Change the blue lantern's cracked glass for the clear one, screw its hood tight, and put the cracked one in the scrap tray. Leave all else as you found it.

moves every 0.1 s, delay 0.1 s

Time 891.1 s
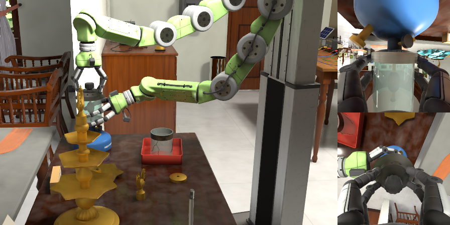C518 R426599628500600500406500465054t519465646i518534646m482538646r482462646e495549662 L426624629410538478524500403086t518552647i518450647m482457647r482544647e554590616

hold
Ri501464487m501459486r501541486
Ri501464487m501459486r501541486
Rt499520495i501470491m501466490r501534490 Lt501487500i500522499m500518498r500480497
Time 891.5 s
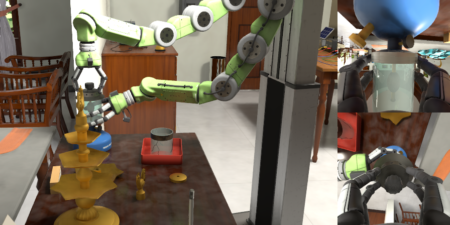C518 R426599628500600500404500471054t519465646i518534646m482537646r482462646e495550662 L426624629410537479522500403087t517552647i518450647m482457647r482544647e554590615

Rt500508499i500488498m500487498r500514498 Lt500495500i500508500m500507499r500492499
Rt500499500i500501500m500501500r500500501 Lt500501500i500500501m500499500r500501500
Rt500499500m500501500r500499500 Lt500501500i500499500m500499500r500501500
Rt500499500i500502500m500502500r500499500 Lt500502500i500499500m500499500r500502500
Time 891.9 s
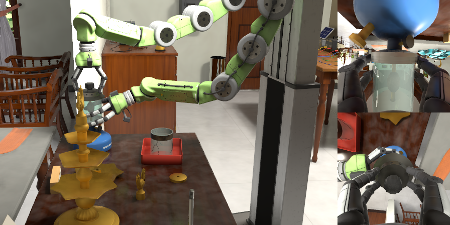C518 R426599628500600500404500473057t519463646i518536646m482539646r482460647e495549662 L426624629410537479523500403090t517554647i518447647m482455647r482545647e554590615

Rt500499500i500502500m500502500r500499500 Lt500502500i500499500m500498500r500502500
Rt500495500i500506500m500505500r500496500 Lt500505500i500496500m500494500r500506500
Rt499491500i500511500m500507500r500493500 Lt501508500i500489500m500485500r500515500
Rt499491500m500505500r500493499 Lt501505500i500491500m500487500r500513500
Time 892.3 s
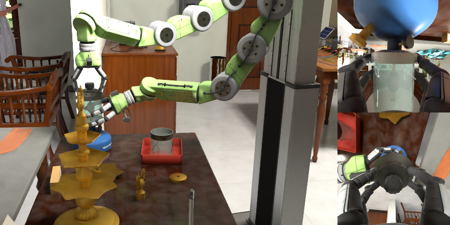C518 R426599628500600500403500474068t519457646i518542646m482544646r482456647e495550662 L426625629410537477524500403101t517559647i518443647m482449647r482552647e554590616

Rt499496500i500505500r500498499 Lt501501500i500495500r500508500
R502498500r500501500 Li500501500
Ri500499500 Li500503500
R502497500t500499500i500501500m500502500r500499500 L502499500t500501500i500501500m500498500r500501500
R502488500t500493500i500507500m500508500r500493500 L510498502t500507500i500494500m500493500r500506500
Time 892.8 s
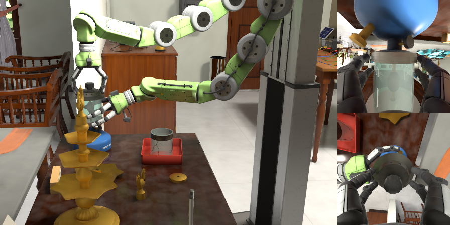C518 R426599628500600500403500475078t518453646i518547646m482546646r482453646e495550662 L426624629410537477525500403105t518560647i518439647m482440647r482560647e554590616

R502475501t500488500i500513500m500513500r500487500 L521496505t500510500i500490500m500490500r500510500
R505460503t500486500i500515500m500515500r500485500 L535494508
R510452506t500490500 L544492510
R516462508499500502500i500505500 L538492507501500499500
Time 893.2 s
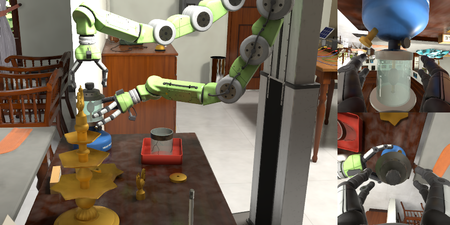C518 R426590629500600500403500474100t518442646i518558647m482558647r482442647e494547662 L433623631410537477524500403123t518569647i518430647m482431647r482570647e561593614

R520480510498500504500 L527493503501500497500
R522493511498500505500 L518493500501500496500
R522494511498500505500 L516494499501500495500
R523494511498500505500 L516493499501500495500
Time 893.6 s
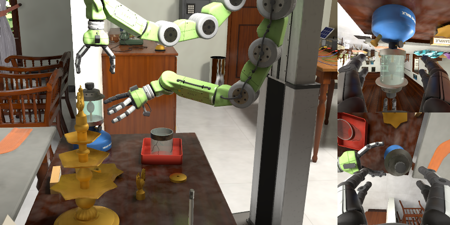C518 R433579632494600497404493475110t518437646i518563646m482563646r482437647e500550665 L446621632411541478524500403125t518570647i518429647m482430647r482571647e571596612

R528494513497500506500 L520491498501499494500
R537495518496500508500 L524488495502499491500
R541495520496500508500e545517523 L524486493503500490500e504499498
R535496517497500507500e538511519 L519488494502500492500e505498496
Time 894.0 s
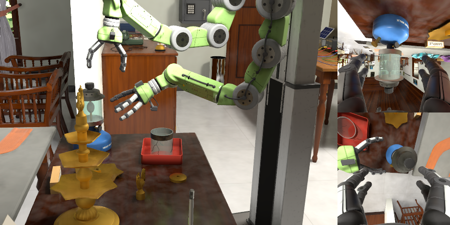C518 R446577639482598491405480475110t518437646i518563646m482563646r482437646e518558674 L455617631417551479525500403125t518570647i518429647m482430647r482571647e576597609

R522498511498500504500e523507512 L513493496501500494500
R510500504e509503505
Re501499501
hold
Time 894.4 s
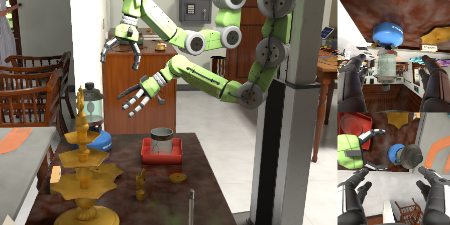C518 R454576642476596488407474476110t518437646i518563646m482563646r482437646e524560678 L460614630420557480524500403125t518570647i518429647m482430647r482571647e577596609

L501499500
hold
R503499501
L502498501
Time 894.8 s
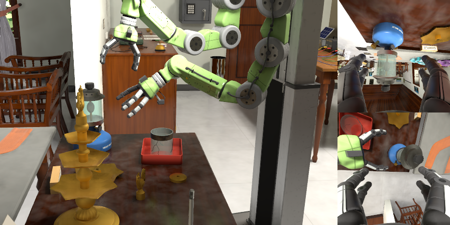C518 R453576642477597489406475476110t518437646i518563646m482563646r482437646e525560677 L459615629421557480525500403125t518570647i518429647m482430647r482571647e577596609

R501500501
L501499501
hold
hold
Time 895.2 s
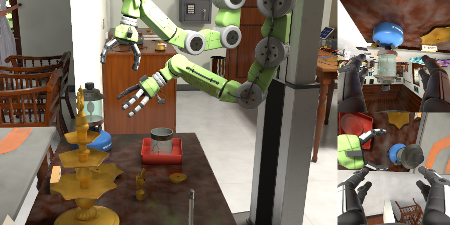C518 R453576643477597489406475476110t518437646i518563646m482563646r482437646e525560678 L460614630421557480525500403125t518570647i518429647m482430647r482571647e577596609

R502499500 L501499500
hold
hold
hold
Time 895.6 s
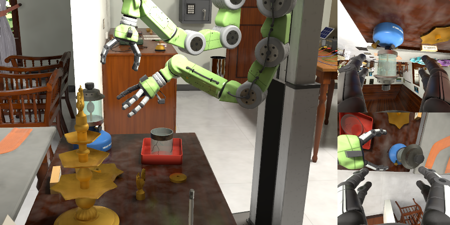C518 R454576643477597489406475476110t518437646i518563646m482563646r482437646e525560678 L460614630421557480525500403125t518570647i518429647m482430647r482571647e577596609

hold
hold
hold
hold
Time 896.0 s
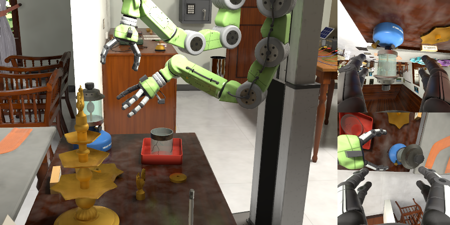C518 R454576642477597489406475476110t518437646i518563646m482563646r482437646e525560678 L459614630421557480525500403125t518570647i518429647m482430647r482571647e577596609

hold
hold
hold
hold
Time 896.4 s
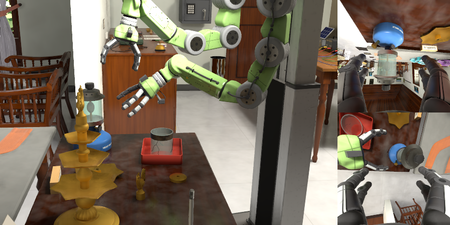C518 R454576642477597489406475476110t518437646i518563646m482563646r482437646e525560678 L460614630421557480525500403125t518570647i518429647m482430647r482571647e577596609

done
